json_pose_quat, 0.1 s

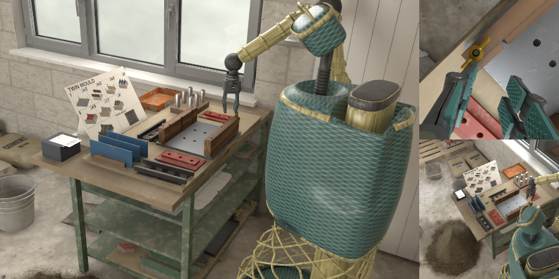R 614 -298 885, 0 1 -100, 73 68 0, 39. Base. Camera -481 1338 1654, 54 -72 -43, -79 -61 5
{"arm": {"position": [0.614, -0.298, 0.885], "rotation": [0.004, -0.399, -0.917, -0.002], "gripper": 0.039}, "base": [0.000, 0.000, 0.000]}

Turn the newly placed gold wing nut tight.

{"arm": {"position": [0.584, -0.298, 0.884], "rotation": [0.001, -0.398, -0.918, 0.000]}}
